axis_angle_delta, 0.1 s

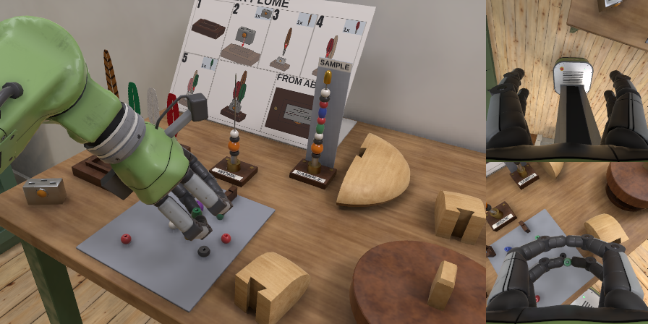R 486 -318 89, 40 -48 -78, -76 -64 0, 0, tips 18 -7 130, 18 5 130, -18 13 130, -18 -13 130. L 381 76 127, 0 0 -100, 0 -100 0, 126, tips 18 74 147, 18 -74 147, -18 -74 147, -18 74 147. Base. Camera 121 -459 405, 82 23 -53, 29 -96 3

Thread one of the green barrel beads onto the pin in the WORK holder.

right position: 4.3 0.5 3.1; rotation: 0.00 0.02 1.00 3.5; thumb: 0.0 0.3 -0.1; index: 0.0 -0.5 -0.3; middle: 0.0 -0.5 -0.2; ring: 0.0 0.5 -0.2
left position: 0.1 0.0 0.0; rotation: 0.18 0.98 0.02 0.1
base: 0.0 0.0 0.0
